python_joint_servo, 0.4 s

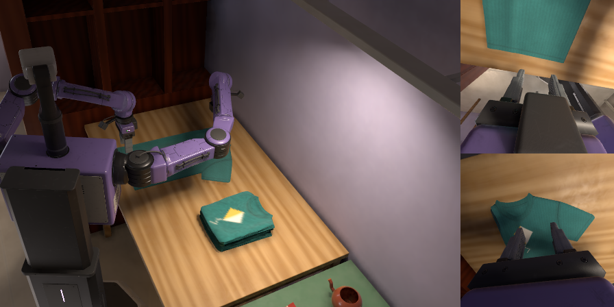R joints 93 67 96 70 -55 -120 -72, 549 -524 938, 3 -6 -100, -90 -44 0, 53. L joints 115 -7 79 86 -35 -94 52, 368 -148 938, 0 0 -100, -90 -44 0, 52. Torso joints 672. Base. Camera -1060 -436 2119, 76 -7 -64, -2 -100 8
right.servo_j([1.617, 1.163, 1.680, 1.218, -0.954, -2.096, -1.263])
right.gripper.move(0.053)
left.servo_j([2.005, -0.131, 1.370, 1.494, -0.619, -1.638, 0.911])
left.gripper.move(0.052)
torso.move(0.672)
base.move(0.000, 0.000, 0.000)

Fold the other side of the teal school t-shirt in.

right.servo_j([1.487, 1.193, 1.670, 1.155, -1.007, -1.911, -1.447])
left.servo_j([1.892, -0.199, 1.298, 1.487, -0.769, -1.521, 0.920])
